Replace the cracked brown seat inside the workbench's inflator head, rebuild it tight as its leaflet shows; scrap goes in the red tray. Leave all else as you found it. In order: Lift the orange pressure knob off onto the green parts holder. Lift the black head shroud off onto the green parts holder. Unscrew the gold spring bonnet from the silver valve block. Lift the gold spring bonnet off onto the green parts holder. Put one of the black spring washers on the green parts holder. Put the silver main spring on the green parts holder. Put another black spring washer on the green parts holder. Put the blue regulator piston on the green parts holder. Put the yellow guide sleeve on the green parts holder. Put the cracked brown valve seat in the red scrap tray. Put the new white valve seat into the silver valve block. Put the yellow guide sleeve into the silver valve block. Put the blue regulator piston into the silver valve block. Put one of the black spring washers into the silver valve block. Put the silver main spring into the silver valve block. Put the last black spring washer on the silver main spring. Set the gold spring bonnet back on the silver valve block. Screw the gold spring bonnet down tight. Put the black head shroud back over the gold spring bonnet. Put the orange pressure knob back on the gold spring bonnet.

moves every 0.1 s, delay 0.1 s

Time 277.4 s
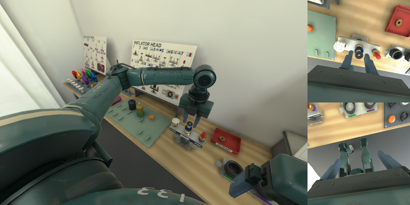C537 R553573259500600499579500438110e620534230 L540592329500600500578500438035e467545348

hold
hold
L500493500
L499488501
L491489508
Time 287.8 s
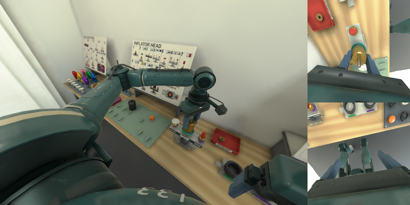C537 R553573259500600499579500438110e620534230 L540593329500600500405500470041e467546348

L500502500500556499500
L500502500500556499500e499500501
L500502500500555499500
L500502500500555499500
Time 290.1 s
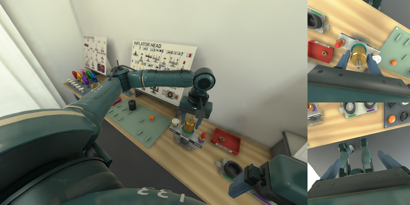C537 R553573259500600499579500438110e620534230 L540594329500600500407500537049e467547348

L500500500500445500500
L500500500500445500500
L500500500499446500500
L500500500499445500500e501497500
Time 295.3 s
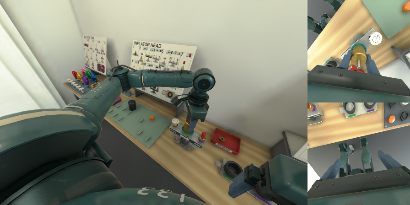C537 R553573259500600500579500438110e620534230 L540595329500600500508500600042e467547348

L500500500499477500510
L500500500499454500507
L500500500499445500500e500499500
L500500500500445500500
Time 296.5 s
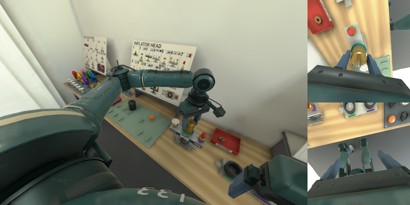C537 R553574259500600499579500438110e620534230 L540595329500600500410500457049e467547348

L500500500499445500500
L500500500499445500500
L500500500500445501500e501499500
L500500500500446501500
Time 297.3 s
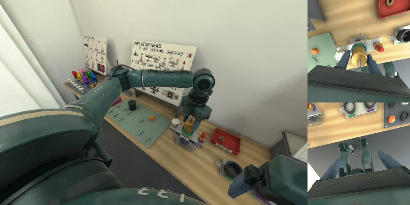C537 R553574259500600499579500438110e620534230 L540595329500600500550500413049e467546348

L500500500500445500500
L500500500500445500500
L500500499500445500500e501498500
L500500500499445501500
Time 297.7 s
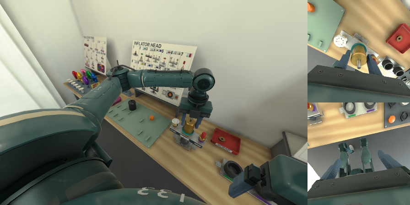C537 R553573259500600500579500438110e620534230 L540595329500600500598500479049e467547348

L500500500499445500500
L500500500500445500500
L500500500500445500500e500497501
L500500500500453500480
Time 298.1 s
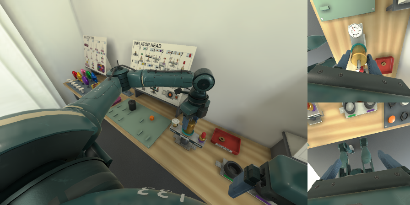C537 R553574259500600499579500438110e620534230 L540595329500600500582500557049e467547348

L500500500500491500500
L500500500500532500500
L500500500500551500500
L500500500500555500500e500498501
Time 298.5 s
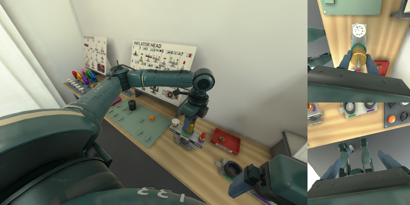C537 R553574259500600499579500438110e620534230 L540595329500600500584500554041e467546348

L500500500500555500500
L500500500500555500500
L500500500500555499500
L500500500500555499500
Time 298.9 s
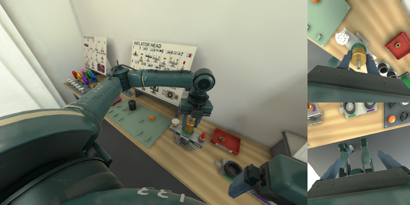C537 R553574259500600499579500438110e620534230 L540595329500600500597500474041e467547348

L500500500500555499500e499497501
L499500500500555499500
L499500500500555499500
L499500500500555499500
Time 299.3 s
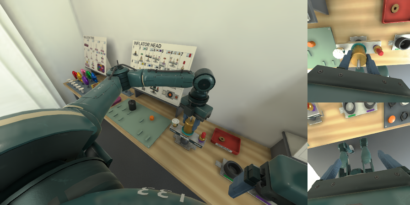C537 R553574259500600499579500438110e619534230 L540595329500600500547500412041e467546348

L499500500500555500500
L499500500500555500500e500500500
L499500500500555500500
L499500500500555500500
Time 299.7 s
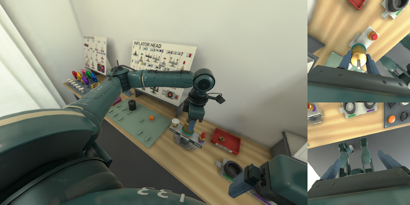C537 R553573259500600500579500438110e620534230 L540595329500600500467500406041e467547348

L499500500500555500500e499497501
L499500501500555500500
L499500501500555499500
L499500501500555499500
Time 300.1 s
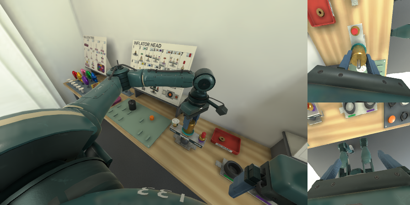C537 R553573259500600499579500438110e620534230 L540595329500600500408499461041e467546348

L500500501501555499500
L500500501501555499500e500498500
L500500501501555499500
L500500501500555499500
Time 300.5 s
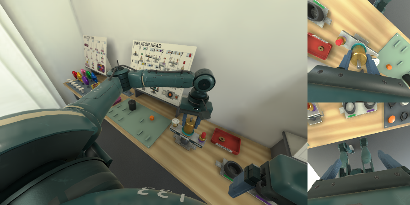C537 R553573259500600500579500438110e620534230 L540595329499600500409499541041e467547348

L500500501500555499500
L500500501500555499500e500498500
L500500500500555499500
L500500500500551499500
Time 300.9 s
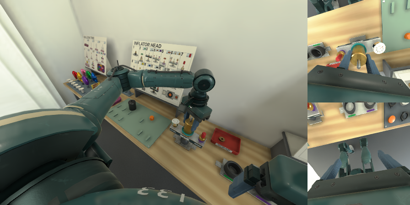C537 R553574259500600499579500438110e620534230 L540595329500600500468500595041e467547348

L500500500500532500500
L500500500500512500500
hold
hold
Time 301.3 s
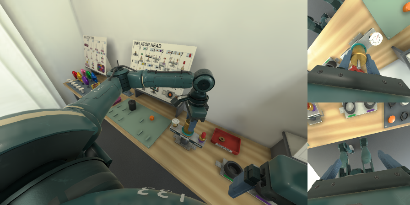C537 R553573259500600499579500438110e620534230 L540595329500600500507500600041e467547348

L500500500500477500510
L500500500500454500508
L500500500499445500500e500498500
L500500500499445500500
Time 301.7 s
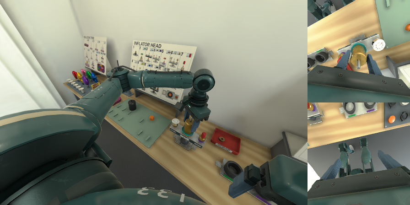C537 R553573259500600500579500438110e620534230 L540595329500600500464500593049e467548348

L500500500500445500500
L500500500500445501500
L500500500500445501500e501499500
L500500500500445500500
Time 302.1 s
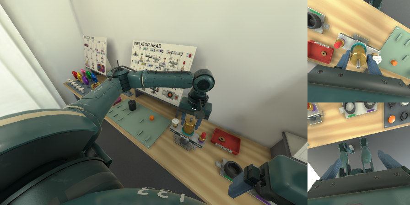C537 R553574259500600499579500438110e620534230 L540595329500600500407500537049e467548348

L500500500500445500500
L500500500500445500500e501497500
L500500500500445500500
L500500500499445500500
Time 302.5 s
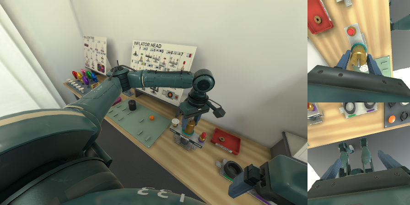C537 R553574259500600499579500438110e620534230 L540595329500600501410500456049e467547348

L500500500499445500500
L500500500500445501500
L500500500500445501500e502496500
L500500500500446500500
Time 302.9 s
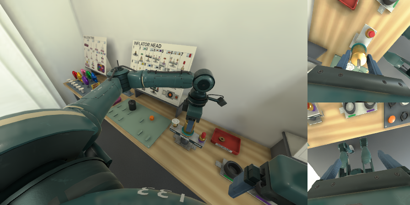C537 R553574259500600499579500438110e620534230 L540595329500600500471500404049e467548348

L500500500500445500500
L500500500499445500500
L500500500499445500500
L500500500500445500500e501497500
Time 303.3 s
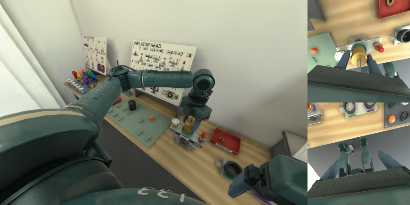C537 R553574259500600499579500438110e620534230 L540595329500600500551500414049e467547348

L500500500500445500500
L500500500500445500500
L500500500500445500500
L500500500499445500500
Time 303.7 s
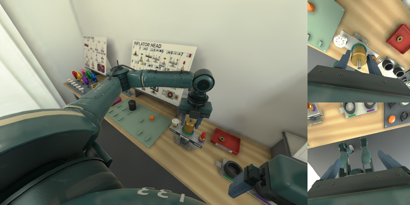C537 R553574259500600500579500438110e620534230 L540595329500600500598500479049e467547348

L500500500499446500500e501498500
L500500500500445501500
L500500500500445500500
L500500500500453500480
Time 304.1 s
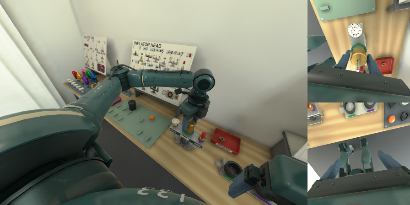C537 R553573259500600499579500438110e620534230 L540595329500600500582500558049e467546348

L500500500500491500500
L500500500500532500500e501497500
L500500500500551500500
L500500500500555500500
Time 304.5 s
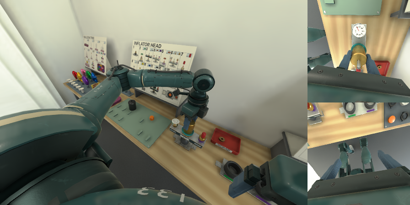C537 R553574259500600500579500438110e620534230 L540595329500600500584500554041e467547348

L500500499500555499500
L500500499500555499500
L500500499500555499500e500499500
L500500499500555499500
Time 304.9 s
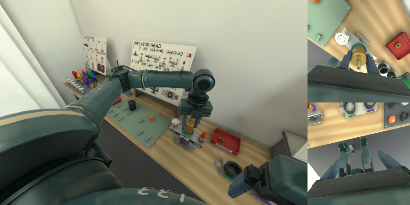C537 R553574259500600499579500438110e620534230 L540595329499600500597501475041e467547348

L500500499500555499500
L499500499500556499500
L499500499500556499500e498497501
L499500500500555499500
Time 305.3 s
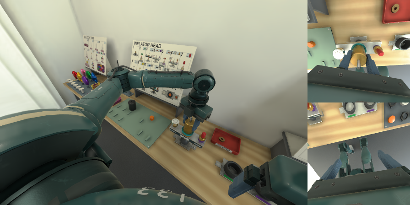C537 R553574259500600499579500438110e620534230 L540595329500600501547501411041e467547348

L499500500500555500500
L499500500500555500500
L499500500500555500500
L499500500500555500500e500498500
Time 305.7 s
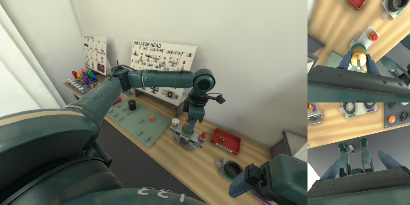C537 R553573259500600500579500438110e619534230 L540595329500600500466500406041e467547348

L499500500500555500500
L499500501500554500500
L499500501500555500500
L499500501500555500500e500499500
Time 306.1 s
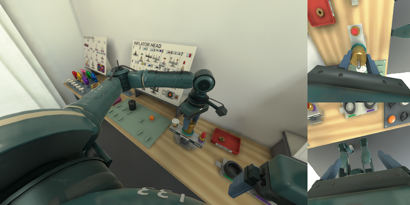C537 R553574259500600500579500438110e620534230 L540595329500600500408500460041e467547348

L499500501500555499500
L500500501500555499500
L500500501500555499500
L500500501500555499500e500498500
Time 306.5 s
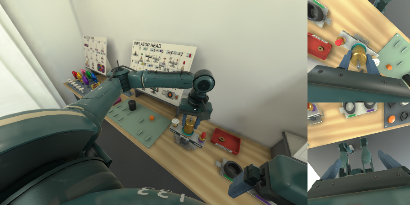C537 R553574259500600500579500438110e620534230 L540596329499600500409499541041e467548348

L500500501500555499500
L500500501500555499500
L500500501500555499500
L501500500500551499500e500498500
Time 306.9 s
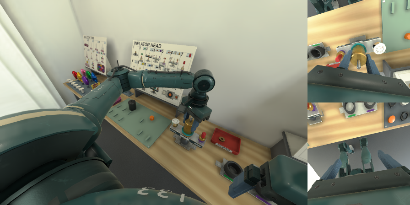C537 R553573259500600499579500438110e620534230 L540595329499600500468499595041e467547348

L501500500500532499500
hold
hold
hold
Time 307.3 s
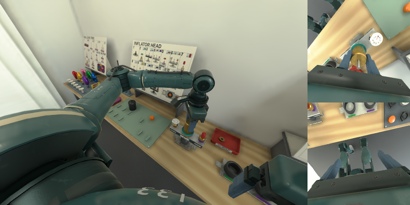C537 R553574259500600500579500438110e620534230 L540596329500600500506500600041e467547348

L500500500499478500510
L500500500499455500508
L500500500500447500500
L500500500500447500500e500499500
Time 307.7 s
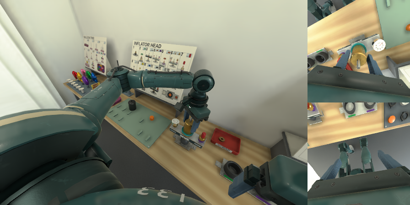C537 R553574259500600499579500438110e620534230 L540596329500600500464500593049e467548348

L500500500500446500500
L500500500500446500500
L500500500500446500500
L500500500499446501500e501499500
